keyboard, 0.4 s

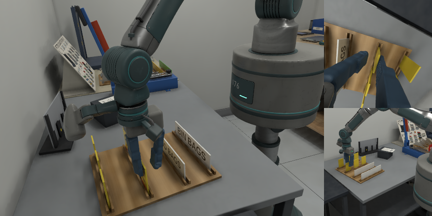R -75 364 438, 0 100 0, -92 0 -39, 26. Base. Camera 437, -3 43 90, 100 7 0

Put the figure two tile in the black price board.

> d1 w1 x20
